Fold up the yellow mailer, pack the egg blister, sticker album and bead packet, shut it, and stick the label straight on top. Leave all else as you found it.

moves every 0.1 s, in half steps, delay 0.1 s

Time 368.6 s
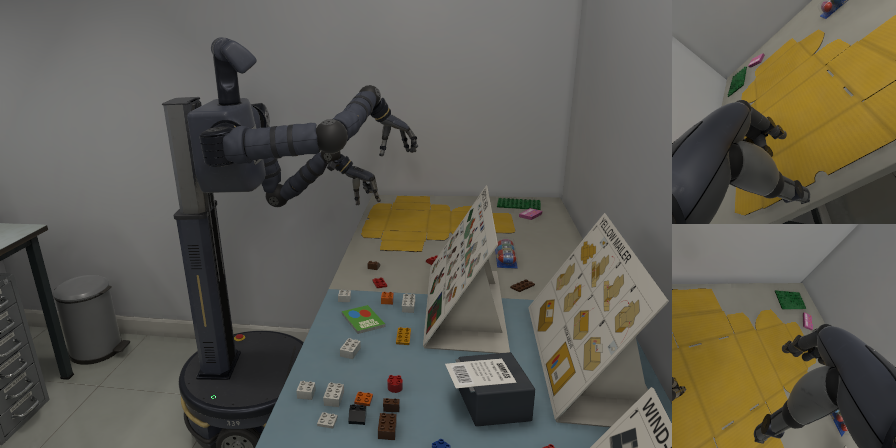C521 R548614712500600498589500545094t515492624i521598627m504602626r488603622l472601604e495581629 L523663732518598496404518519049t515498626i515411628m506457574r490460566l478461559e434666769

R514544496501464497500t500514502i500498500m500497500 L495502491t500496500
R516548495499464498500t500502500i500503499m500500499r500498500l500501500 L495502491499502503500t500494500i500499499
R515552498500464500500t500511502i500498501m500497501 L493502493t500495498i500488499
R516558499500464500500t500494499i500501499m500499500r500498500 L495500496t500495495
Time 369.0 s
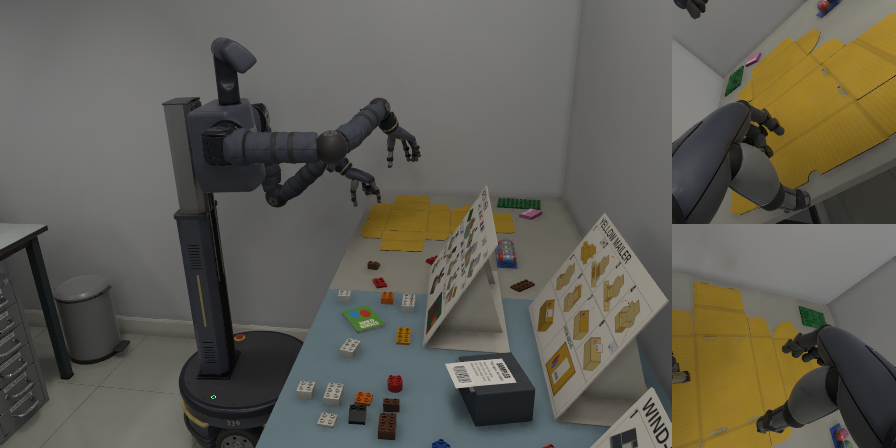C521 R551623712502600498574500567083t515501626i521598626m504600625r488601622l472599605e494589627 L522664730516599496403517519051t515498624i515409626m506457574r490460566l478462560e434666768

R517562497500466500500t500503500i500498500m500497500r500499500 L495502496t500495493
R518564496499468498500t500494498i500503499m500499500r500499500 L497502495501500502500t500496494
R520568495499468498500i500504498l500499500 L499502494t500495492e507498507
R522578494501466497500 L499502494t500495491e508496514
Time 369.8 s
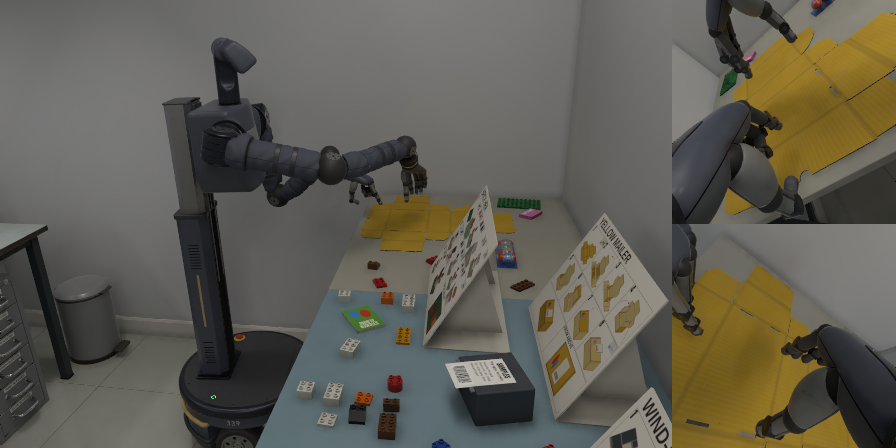C521 R560654710503600499532500595086t515495624i520595627m504598625r488599622l472599605e493606637 L521665727515599497403515520039t515484610i515404626m506457574r490460566l479461559e435666769

R508528497501490497500t500516502i500501500m500496500 L498506489t500503497i500503494m500500501r500500501l500500501
Rt500499500i501504498m500501500 Li500508493
Rm500501500 Li500511483
Lt501492499i501515496m500500499r500500499l500500499
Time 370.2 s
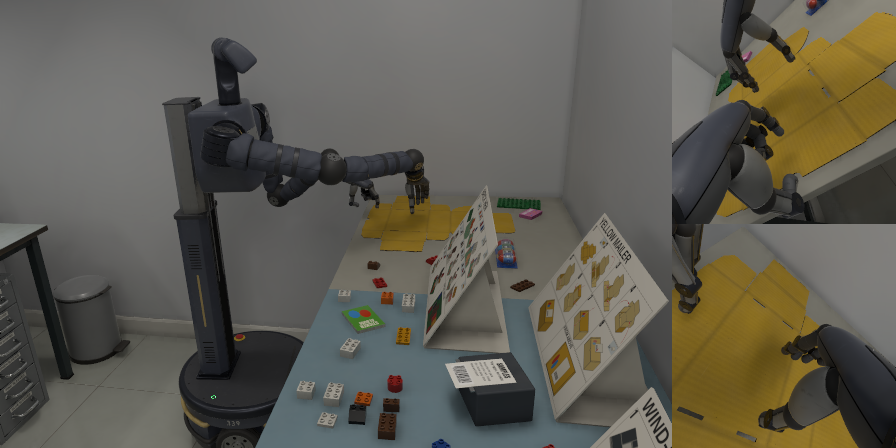C521 R563663710503600500523500597077t515505626i521596627m504596626r488599622l472599605e493608643 L521667725514599497403514520034t516484607i515413622m506457574r490460566l479461559e435666769

Lt501482495i502523499m500500497r500500497l500500497
R501504502i500504498 Lt500501500i500500496m500500501r500501500l500500501
R501528506497500492500i500505498e498506501 Lt500499500i500500496m501500500r499500500l501500500
R502556511496502486500t500509501i500504499m500498500e496516500 Lt501494499i502506493m500500498r500499498l500500499
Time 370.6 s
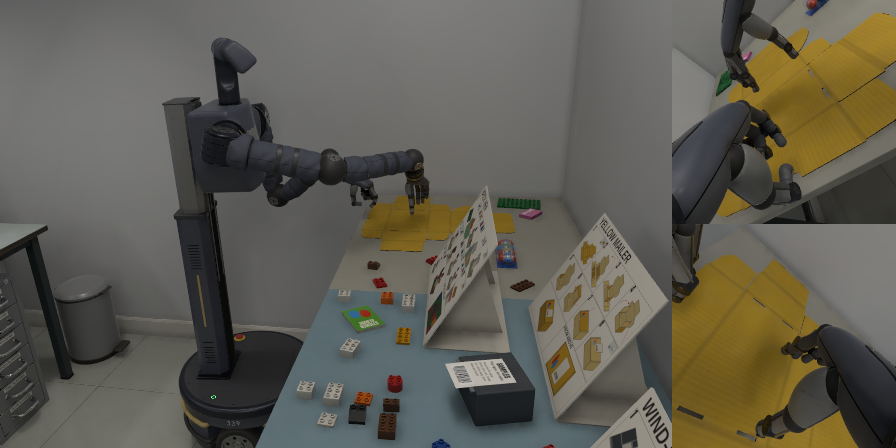C521 R563663710504600500523500597086t515496624i521595627m504598626r488599622l472599605e493608643 L521667724514599497403514520013t517473605i517433616m506457573r490460564l478461558e435666769

R504568510497502483500t501518502i500499500m500495500 Lt500506501i500495496m500500501r500500501l500500501
R504564510498500485500t501524501i500495501m500494500
R501550506497500488500t500492499i500503498m500502500l500498501 Lm500500502r500500502
R499536503499500491500i500507497 Li499496499
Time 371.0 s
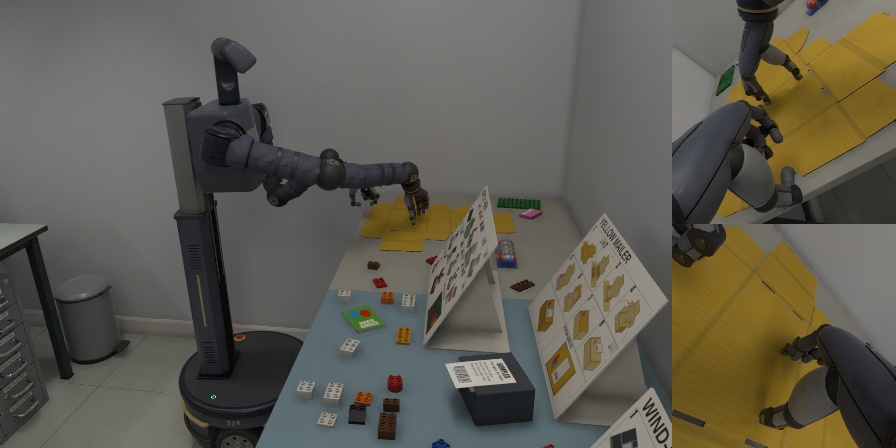C521 R564676712514599497523500597067t516511626i521591628m504594625r488599622l472599605e491613644 L521667724514599497403514520023t517479607i517426609m506457574r490460565l478461559e435666769

R498538497499500494500t499480498i500509497
R500548488497500495500t501481497i500507497
R503548482t503481497i501507497m500501500
Rt504481497i501509496
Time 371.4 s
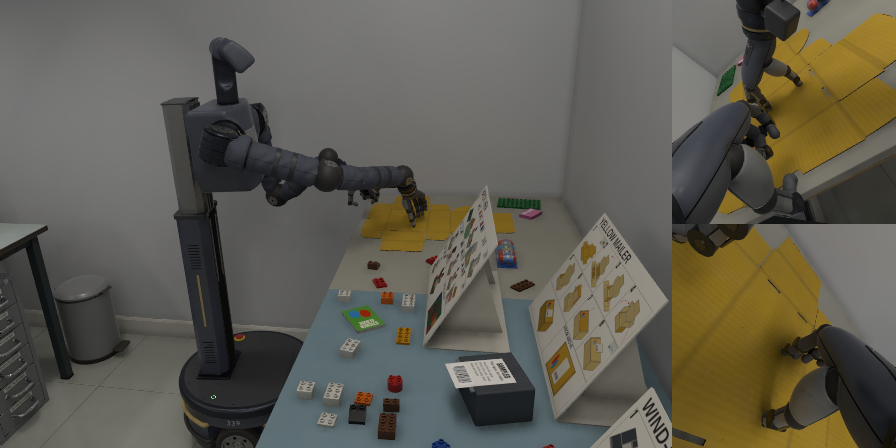C521 R563678715521598495523500597077t512504626i520594627m504598626r488599622l472597606e490615645 L520666725515599497403515520029t516483607i516422608m506457574r490460566l478461560e435666769

Rt505494499i501508497l500502499
Rt504513502i500499500m500497500
R502542492495502503500t504529503i500491503m500494500
R502550492t504535503i500486504m500492500l500501500
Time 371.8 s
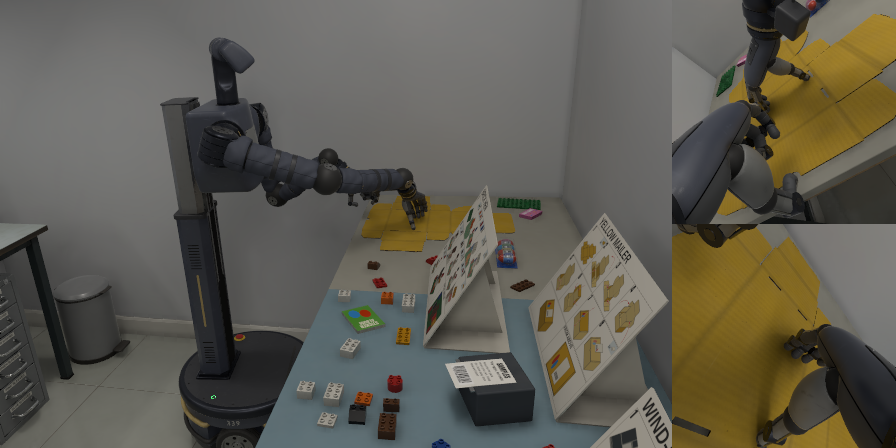C521 R564679713522598498523497597096t512488622i521603624m504599625r488599622l472598605e490616643 L520666724514599497403515520029t516483607i516422608m506457574r490460566l478461560e435666769

R503558493t504531503i500488503m500493500
Rt505527504i500490503m500495501
Rt505524504m500497501
Rt505522503i501492502m501498500
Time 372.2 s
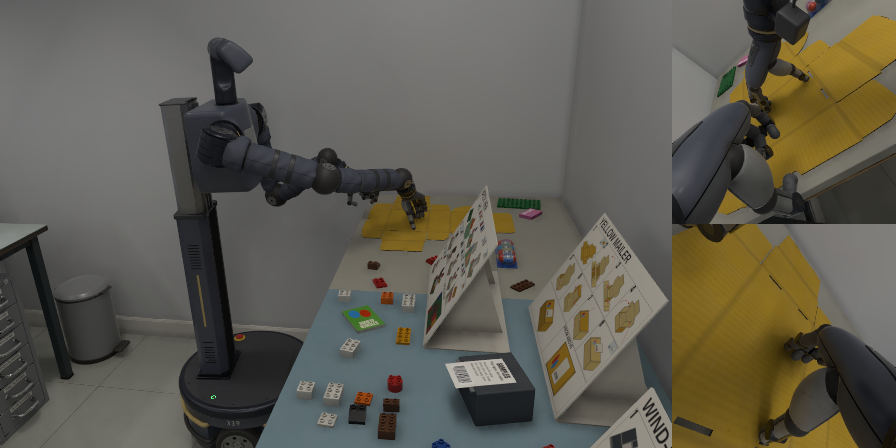C521 R563679713522597497523498597094t510491623i520603625m503596625r488599622l472599605e490616644 L519666724515599497403515520029t516483607i516422608m506457574r490460566l478461560e435666769

Rt505525503i501491502
R505558492t505528503i501490502m501498500 L511510503
Rt505526504i501490503m500498501 L517534501499500503500
Rt505521503i501492502m500500501 L522562501
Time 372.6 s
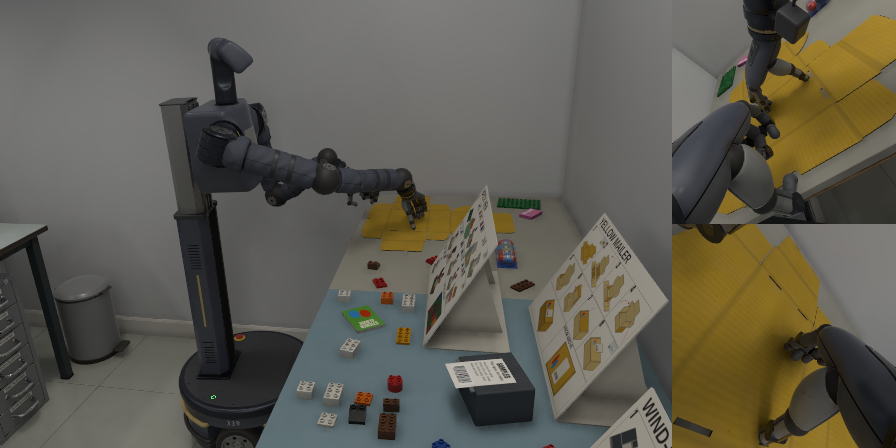C521 R563679713522597497523497597094t510490623i520603625m504595625r488599622l472599605e490616644 L519666724515599497403515520029t516483607i516422608m506457574r490460566l478461560e435666769

Rt505517503i501494502m500501501 L524572501
Rt505517503i501495501 L523564500
Rt505515503i501496501 L523548500
L523532500
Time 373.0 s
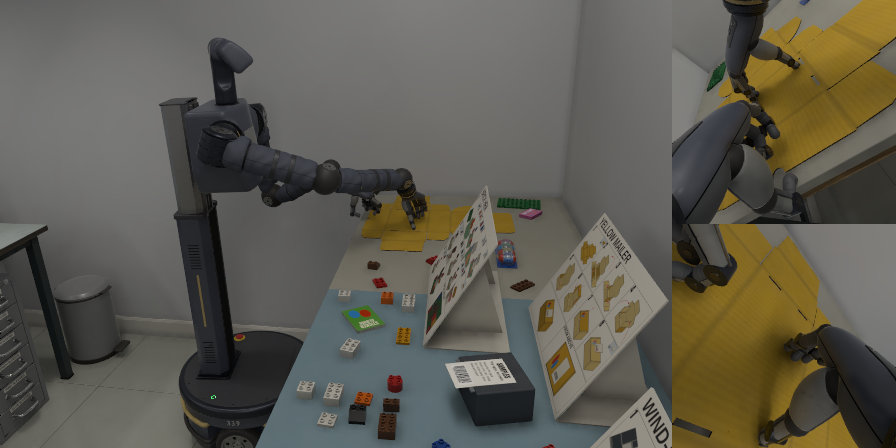C521 R563679713522597497523497597094t510489622i520602626m504594625r488599622l472599605e490616644 L522678724514599497403514520029t516484607i516422608m506457574r490460566l478461560e431667770

R504558491m500503501 L528520499
Rt505515504i501499501 L529512498
L529506498
Rt505514503 L528506499
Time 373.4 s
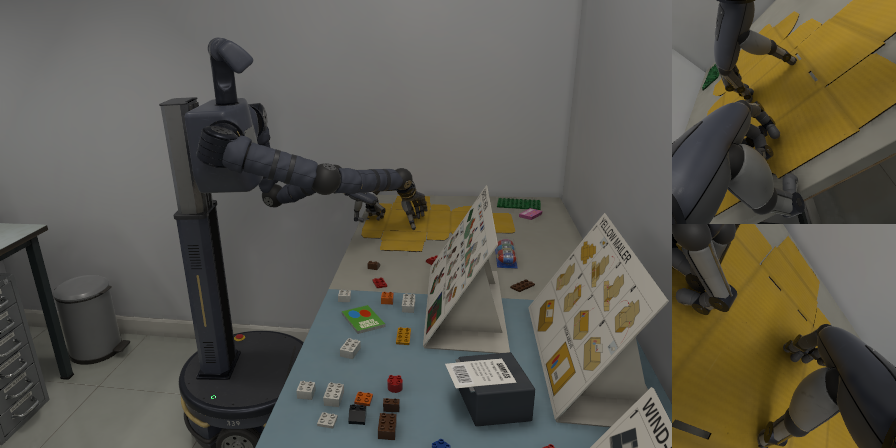C521 R563679713523597498523497597094t510488622i520601626m504593625r488599622l472599605e490616644 L525682723514599497403514520029t516484607i516422608m506457574r490460566l478461560e432667769

Rt505516503i501497501 L523506500
Rt505517503i501495501m500502500 L517506501499500498500
Rt505516503i501496501 L514502500498500489500t499498499
Rt505515503 L513496502495500477500
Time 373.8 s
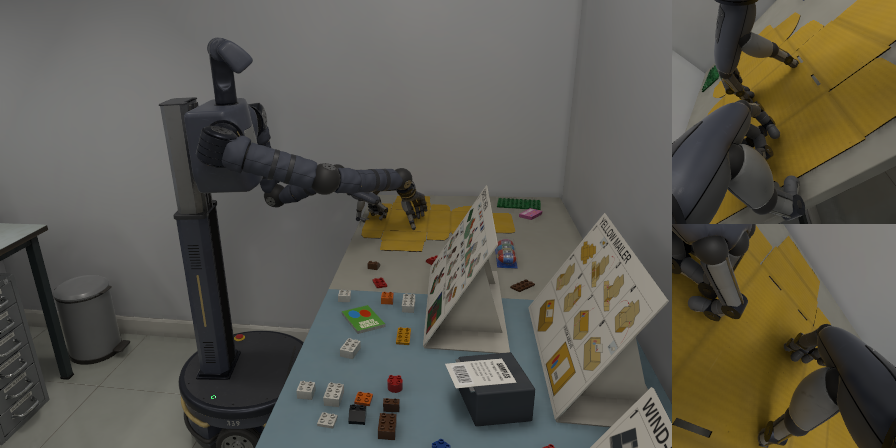C521 R563679713523597497523497597094t510489623i520602625m504594625r488599622l472599605e490616644 L527681723515599497403515520032t516486608i516422608m506457574r490460566l478461560e434667768

Rt505513503i501497501m500503500 L511490503493500469500t499497498
Rt505511503i501498501 L509486504492500465500t499496498
Rt505510503 L509486504492500465500
Rt505509503m500503501 L511488503492500465500t499495498
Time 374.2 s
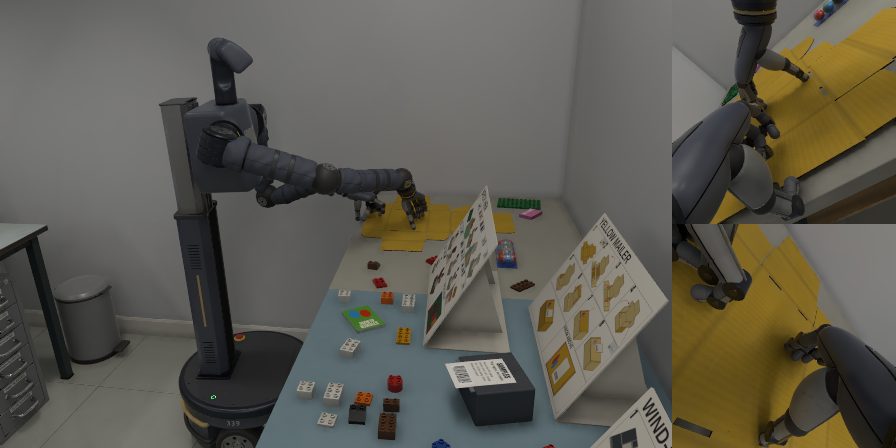C521 R563679713522597497523497597094t510489623i520603625m504595625r488599622l472599605e490616644 L527678723535594493408535519032t516486608i516422608m506457574r490460566l478461560e424667770

Rt505512503i501497501m500502501 L511486503491498463500
Rt506517504i501495502m501500501 L513484502492498465500t500495497e454498498
Rt506524504i501491503m501499501 L517480501494500471500e477496509
Rt506528504i502490503m501498501 L523474500495502477500e495498503
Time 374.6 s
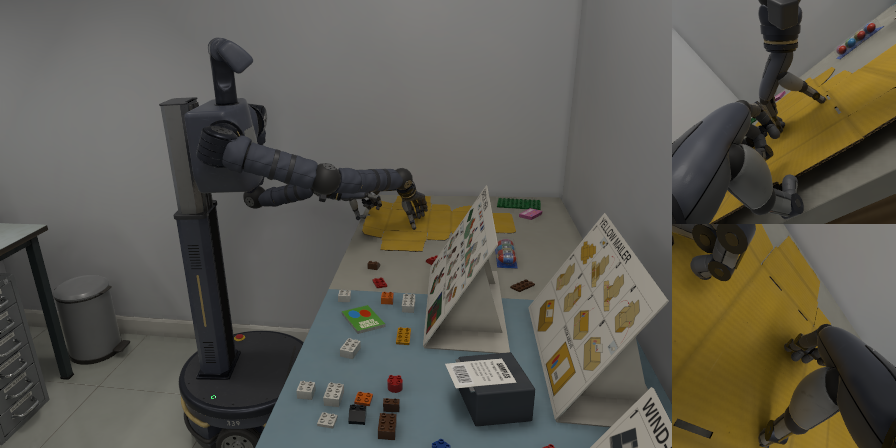C521 R564679713523597497523497597094t509489623i519602625m503595625r488599622l472599605e490616644 L527674723557581489420558516030t516484607i516422608m506457574r490460566l478461560e412667770

Rt506528503i501489503m501497501 L531472497
Rt506529503 L540474496500500500500
L542480495503500512500t500503501
L543482497504500521500
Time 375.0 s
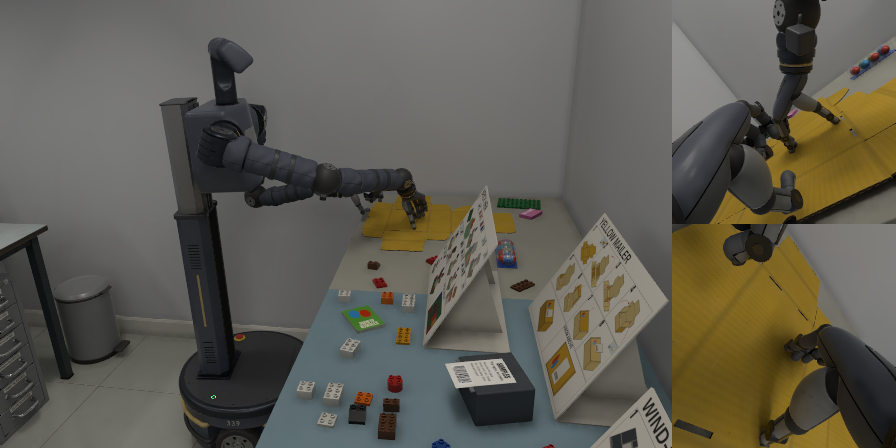C521 R564679713523597497524497597094t509490623i519602625m503595625r488599622l472599605e490616644 L531667722565575487427566515026t516480605i516422608m506457574r490460566l478461560e415667771

Rt506527504m501498501 L545488496504500526500
Rt506525504i501491503 L542494495503500528500
Rt506524503i501492502m501499501 L525498499505500530500t500501500
Rt506523503 L507498503506500529500
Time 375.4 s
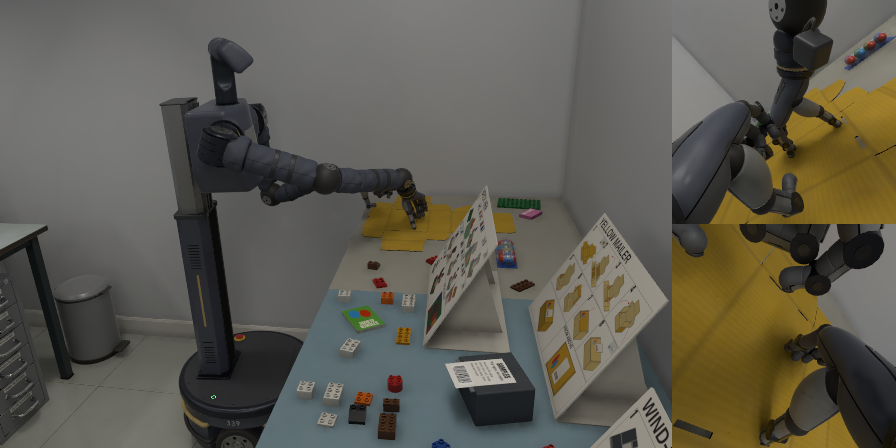C521 R564679713523597497524497597093t509490623i519601625m503594625r488599622l472599605e490616644 L537663721552585490417553517029t516483607i516422608m506457574r490460566l478461560e432666772

Rt506524503 L496498505507500531500
Rt506523504 L493500504507500534500
Rt506521504i502494502 L493500504505500535500
Rt506520504i502495502m501500501 L493500511506502532500
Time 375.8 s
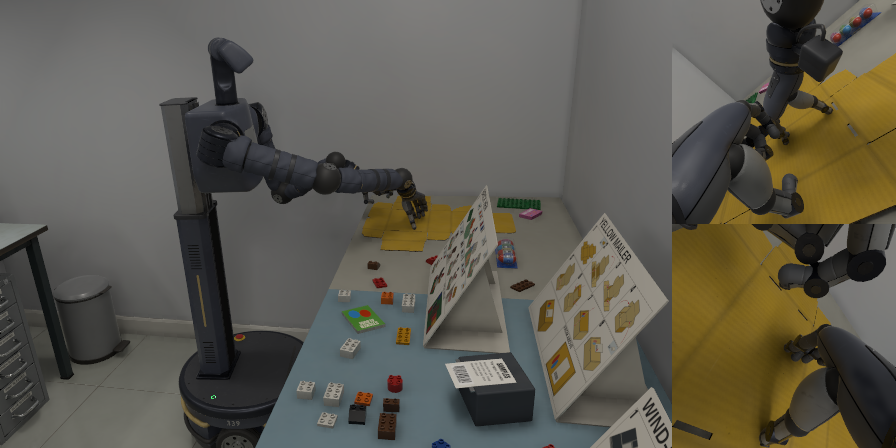C521 R564679713523597497524497597093t509490623i519601626m503594625r488599622l472599605e490616644 L534662721532595494407532519029t516484607i516422608m506457574r490460566l478461560e442664771

Rt506519504 L495502541502506515500
Rt506520504 L497506575497510495500
Rt506522504i501494502 L498510595493512481500
Rt506523503i501493502 L498510600491514475500
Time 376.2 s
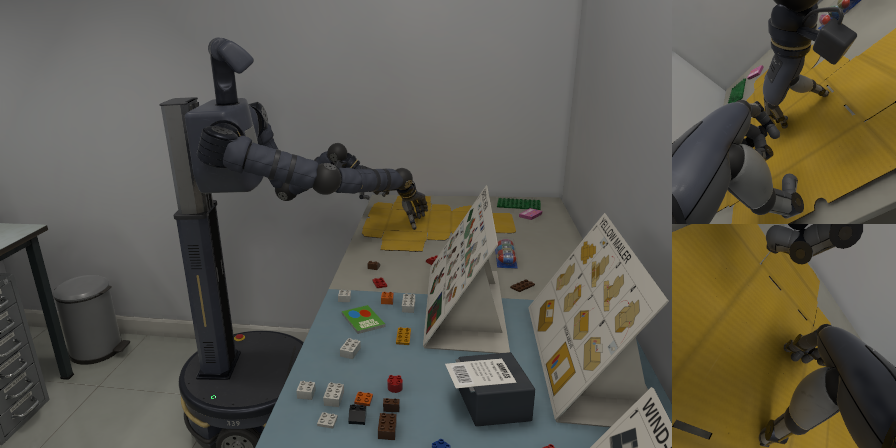C521 R564679713523597497524497597093t509490623i519601626m504594625r488599622l472599605e490616644 L530661729522597495405523523029t516484607i516422608m506457574r490460566l478461560e442662777

Rt506524503i501492502m500499501 L499510590491512475500
Rt506525503 L504508575494510478500
Rt506524503 L509508544497506488500
Rt506523503i501492502 L511508517
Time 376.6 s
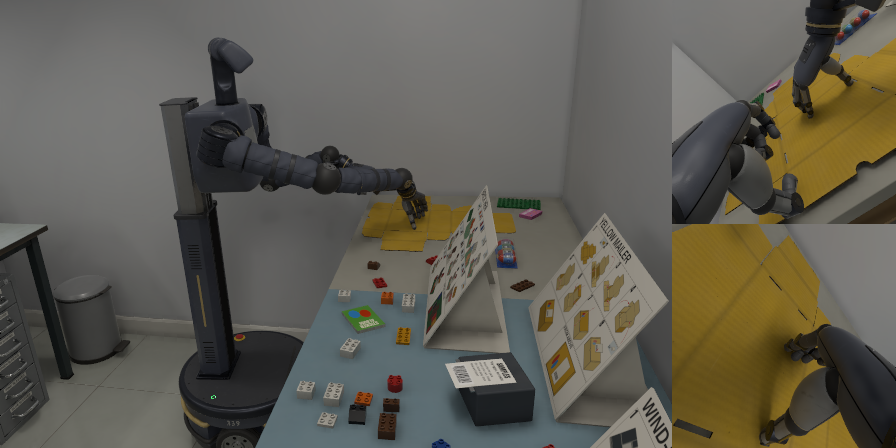C521 R564679713523597497524497597093t509491623i519602625m503595625r488599622l472599605e490616644 L529661748539591487414541530029t516484607i516422608m506457574r490460566l478461560e425657796

Rt506521503
Rt506519504i502493502m501500501
Rt506516504i502494502
Rt506514503i502495501m501501500
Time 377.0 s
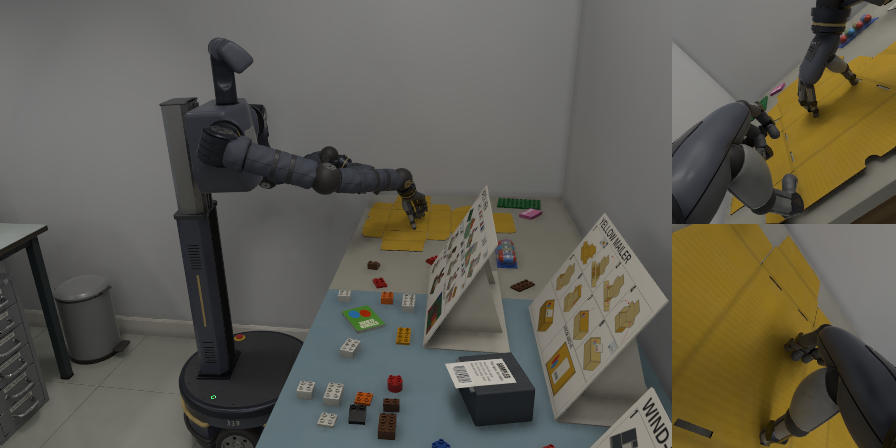C521 R564679713523597497523497597093t509491623i519602625m503595625r488599622l472599605e490616644 L529661749541590486415543530029t516484607i516422608m506457574r490460566l478461560e423656798

Rt506516503 L513510502
Rt506523503i501493502m500499501 L515512502
Rt506525504i501492502 L518514503
Rt506523504i501493502 L518512503
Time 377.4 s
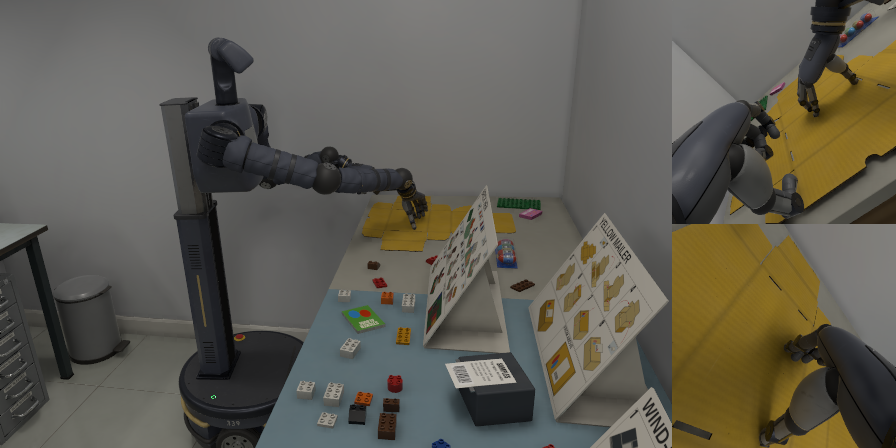C521 R564679713523597497524497597093t509490623i519601626m504594625r488599622l472599605e490616644 L529661750540590486415543530029t516484607i516422608m506457574r490460566l478461560e423656798

Rt506521504i502493502m501500501 L515510502
hold
Rt506522503m501499501 L511508503
Rt506524503i501492502
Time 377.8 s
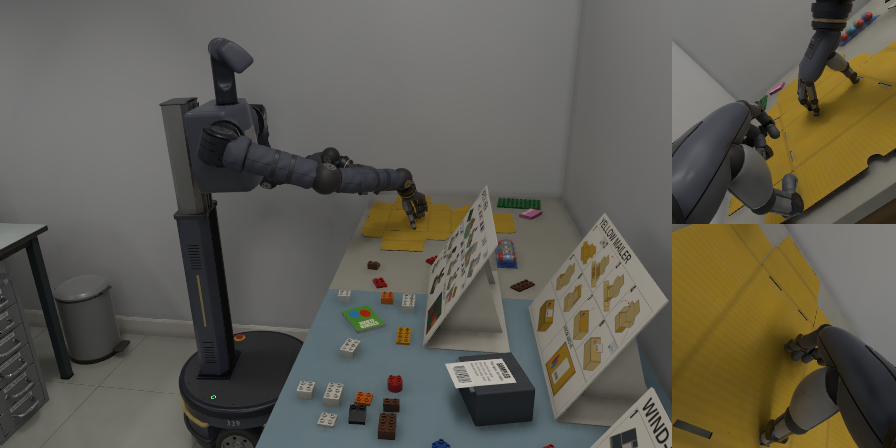C521 R564679713523597497524497597093t509490623i519602625m504595625r488599622l472599605e490616644 L530662750540590486415543530029t516484607i516422608m506457574r490460566l478461560e424656797

Rt506525503i501491502
Le497516476
Rt506523503i501491502 Le492532446
Rt506520503i501493502m500499500 Le492538430
Rt506517503i501494501m500500501 Le496534425
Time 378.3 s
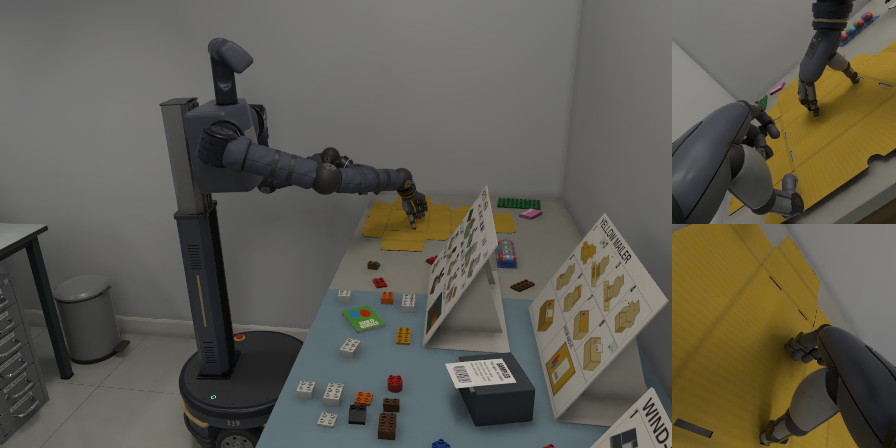C521 R564679713523597497524497597093t509491623i519603625m504595625r488599622l472599605e490616644 L530662750541590486415543530029t516484607i516422608m506457574r490460566l478461560e423659792

Rt506514503i502496501m500501500 Le499530423
Rt506512503 Le503526421
Rt506510502i502497501m501502500 Le505524417
Rt506509502i502498501 Le506516430
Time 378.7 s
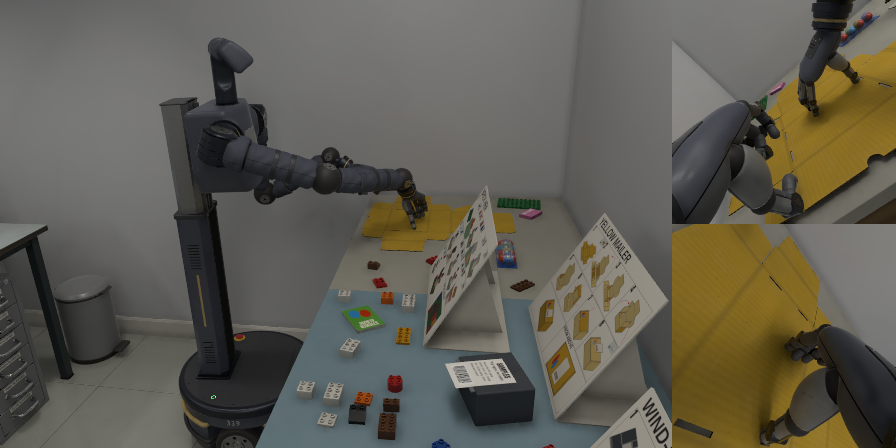C521 R564679713523597497523497597093t509491623i519603625m503595625r488599622l472599605e490616644 L530662750541590486415543530029t516484607i516422608m506457574r490460566l478461560e423666776

Rt506508503
Rt506507503i502499501m500502501
Rt506507502
Rt506509502i502498501
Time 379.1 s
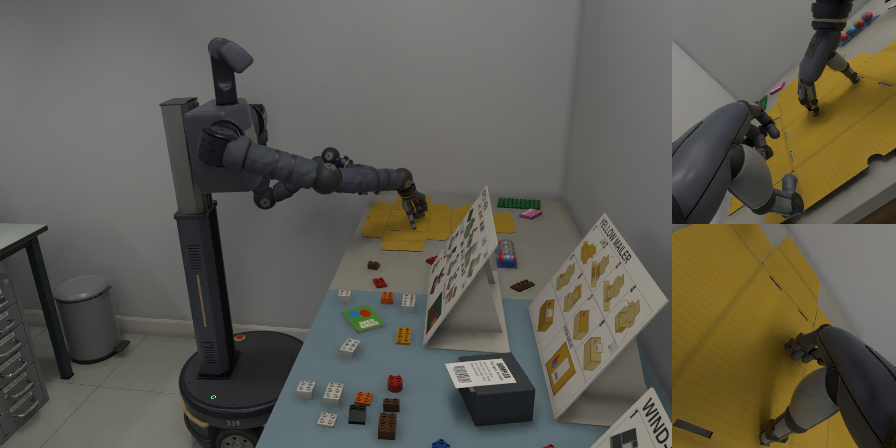C521 R564679713523597497523497597093t509490623i519602625m504595625r488599622l472599605e490616644 L530662750540590486415543530029t516484607i516422608m506457574r490460566l478461560e423668767

Rt506516503i502495501m500501501
Rt506525504i502491502m500499501 L508516490499498503500e495502496
L501534471501492506500e482502494
Rt506520503i502493502 L495550454502486511500e473502491
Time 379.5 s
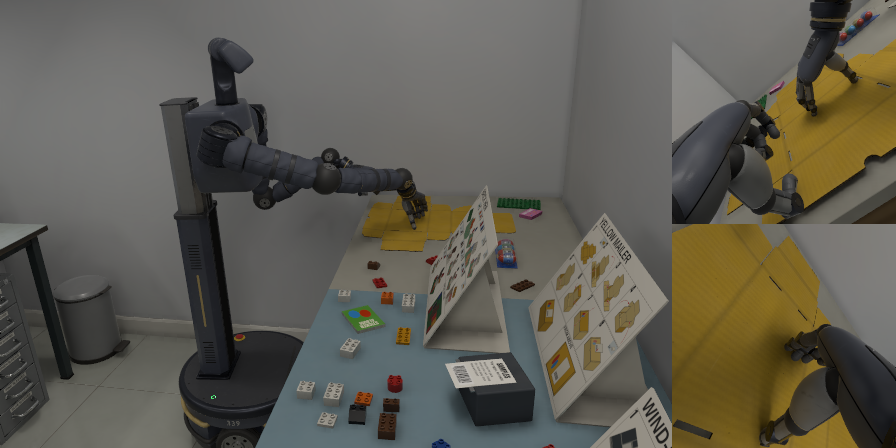C521 R564679713523597497523497597094t509490623i519603625m504595625r488599622l472599605e490616644 L530663748540591487414542529029t516484607i516422608m506457574r490460566l478461560e423668767

Rt506517504i502494502m500500501 L491558444503482512500e473502484
Rt506515503m500501500 L496562451502484511500e479500489
Rt506514503i502496501 L506564468503490508500e487498513
Rt506517504i502494502m500500501 L515558486e499496529
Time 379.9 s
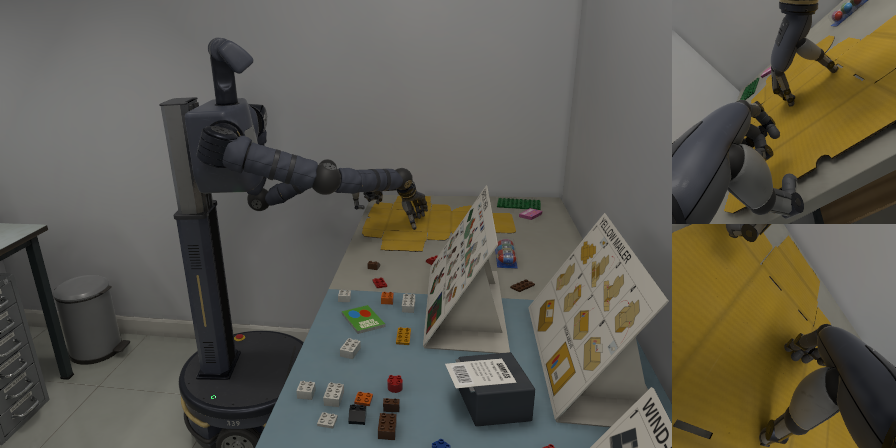C521 R564679713523597497524497597093t509490623i519602625m504595625r488599622l472599605e490616644 L526674738535593493409536520029t516484607i516422608m506457574r490460566l478461560e418668764

Rt506523503i502491502m500498501 L520544495e505496527
Rt506521503i502492502m500499501 L523528500e511496517
Rt506522503i502491502 L525516499e513498506
Rt506521503i502492502 L527514498e515500502
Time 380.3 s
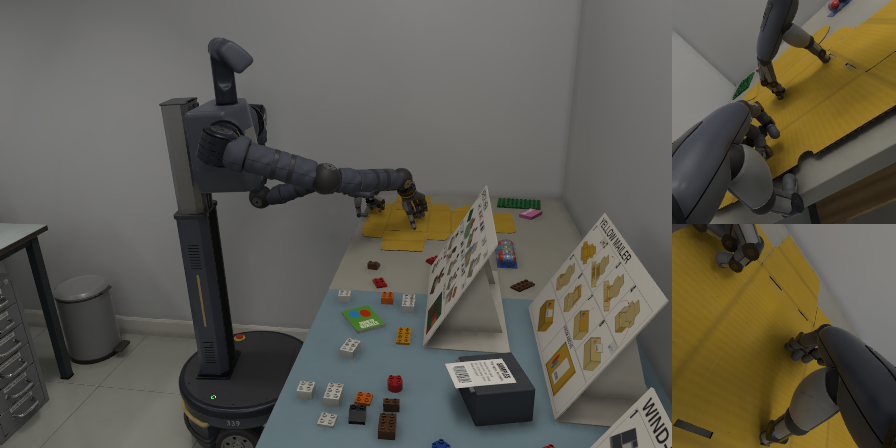C521 R564679713523597497524497597094t509491623i519603625m503595625r488599622l472599605e490616644 L528680736534594494408535519029t516484607i516422608m506457574r490460566l478461560e419667769

Rt506517503i502493502m501500501 L528514499e516500507
Rt507515503i502495502 L524512501498500497500e508498516
Rt507512503i502496502m501501501 L518506503496500486500e487496520
Rt507511503 L515502502494500475500t500499500e467496511
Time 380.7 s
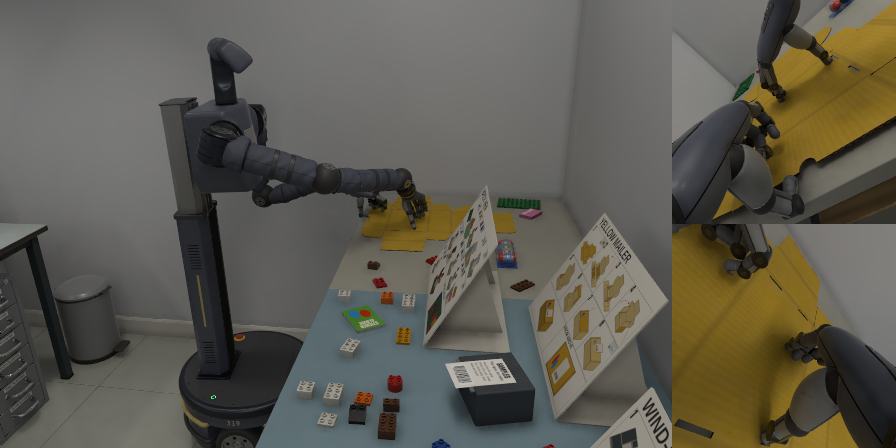C521 R564679713523597497524498597094t508491623i519603625m503596625r488599622l472599605e490616644 L530680736536593493409536519031t516485607i516422608m506457574r490460566l478461560e422667771

Rt507512503 L513498502493500469500e458498500
Rt506517504i502495502m501501501 L513494502493500469500t500497499
Rm501501501 L513492502494500471500
Rt507518504 L515492502495500473500
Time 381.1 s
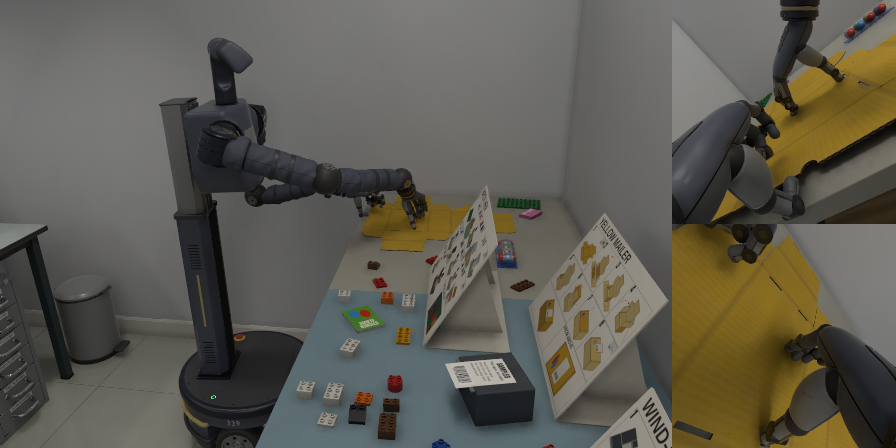C521 R564679713523597497524497597093t508490623i519602625m504595625r488599622l472599605e490616644 L530677736554584489418555517032t516486607i516422608m506457574r490460566l478461560e414666773

Rt507521503i502492502m501499501 L519490500495500477500t499496499
Rt507524504i502490503m501498501 L521492499497500483500
L521500499496498490500
Rt507522504i502491503
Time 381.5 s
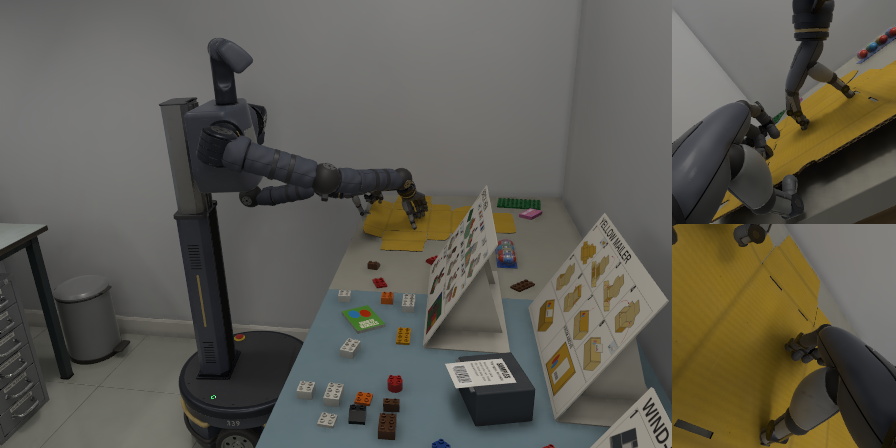C521 R564679713523597497524498597093t508491623i519603625m503595625r488599622l472599605e490616644 L530673736565575487427566516030t515484607i516422608m506457574r490460566l478461560e409666771

Rt507524504i502490503
Rt507527503i502489503m501497501 L520506502500500500500
Lt501498499
hold
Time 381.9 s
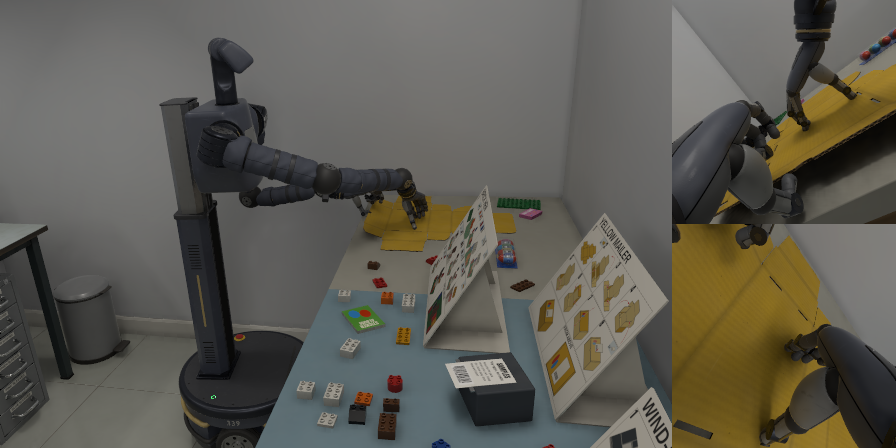C521 R564679713523597497524497597093t509490623i519602625m503595625r488599622l472599605e490616644 L531673735566574487427567515029t516483607i516422608m506457574r490460566l478461560e408666770

L514504500
L523498500500500500500
Rt506526503i502490502m501498501 L536492497499502498500t500499500
Rt506525503i502491502 L545486496500502500500
